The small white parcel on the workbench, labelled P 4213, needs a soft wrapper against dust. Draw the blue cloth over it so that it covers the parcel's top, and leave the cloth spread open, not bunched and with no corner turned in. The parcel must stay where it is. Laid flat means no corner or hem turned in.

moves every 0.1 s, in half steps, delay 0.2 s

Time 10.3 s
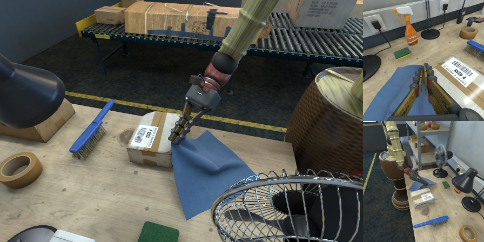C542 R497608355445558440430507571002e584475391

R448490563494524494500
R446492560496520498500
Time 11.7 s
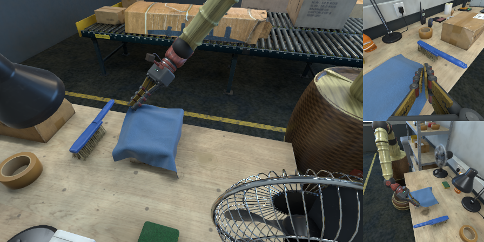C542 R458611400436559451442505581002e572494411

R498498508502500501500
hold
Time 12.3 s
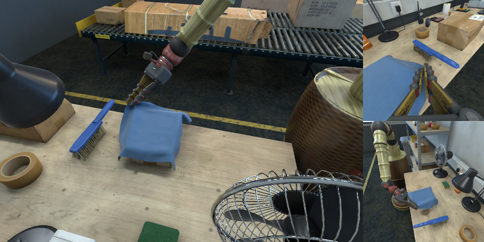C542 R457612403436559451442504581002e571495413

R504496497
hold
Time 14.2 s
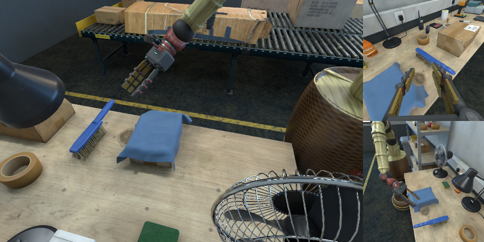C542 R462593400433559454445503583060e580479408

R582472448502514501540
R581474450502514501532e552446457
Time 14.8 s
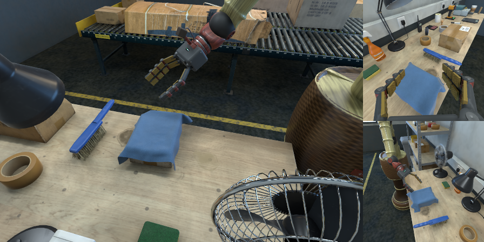C542 R488584384426558467460501592110e601459394

R567478459500512500500
R554482467500508500500
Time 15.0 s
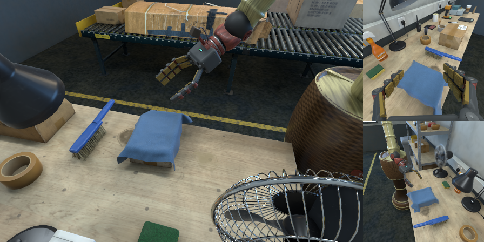C542 R496581379424559472466500594110e609455389

R529490484500504500500
R509496496
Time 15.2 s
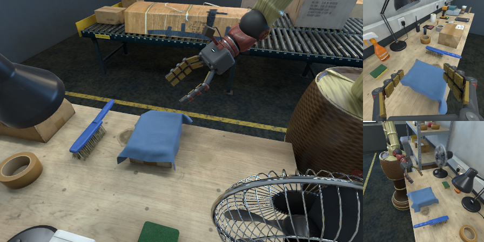C542 R502579375423559475469500595110e614452386

hold
hold
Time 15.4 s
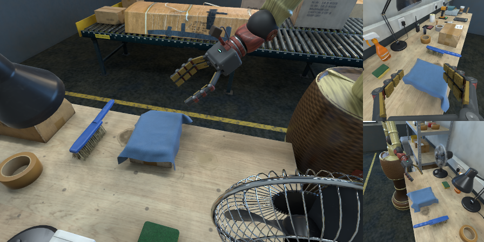C542 R504579374423559476470500595110e615452385

hold
hold
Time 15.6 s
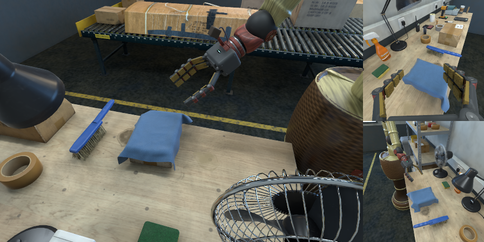C542 R503580375423559476470500595110e615452385

R506492501
hold
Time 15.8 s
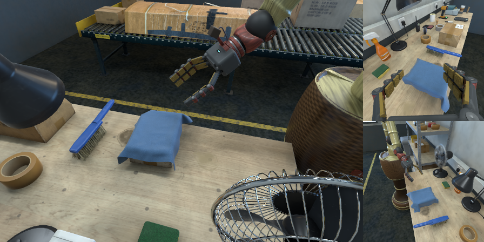C542 R503579374423559476470500595110e615452385

hold
hold
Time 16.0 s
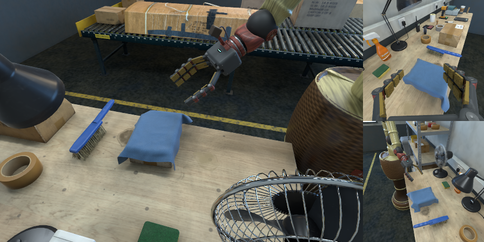C542 R504579374423559476470500595110e616452385

R504496502
hold
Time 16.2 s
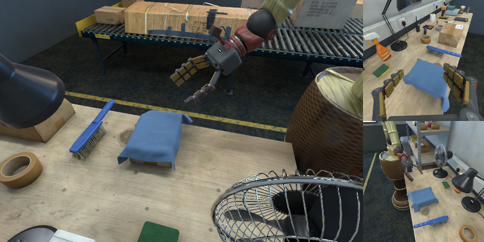C542 R504579374423559476470500595110e616452385

hold
hold
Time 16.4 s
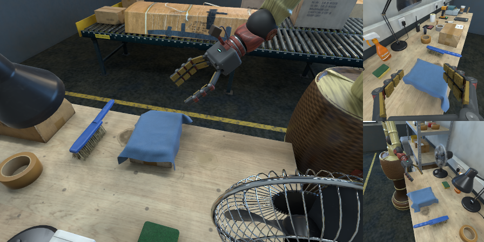C542 R504579374423559476470500595110e616452385

hold
hold
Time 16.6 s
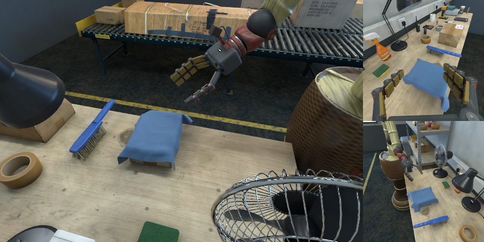C542 R504579374423559476470500595110e616452385

hold
hold
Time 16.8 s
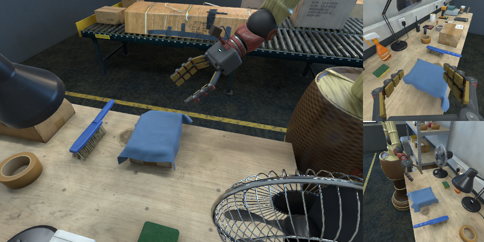C542 R504579374423559476470500595110e616452385

hold
hold
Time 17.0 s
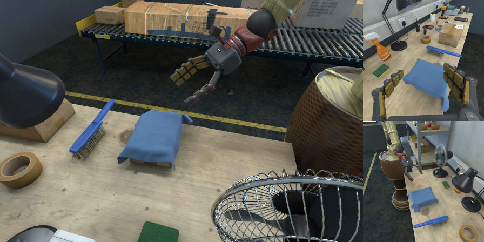C542 R504579374423559476470500595110e616452385

hold
hold
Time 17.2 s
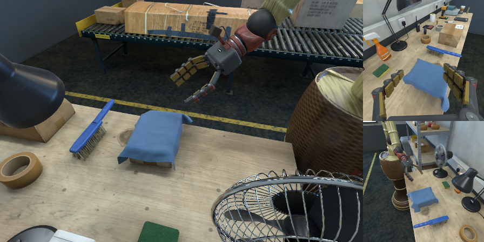C542 R504579374423559476470500595110e616452385

done
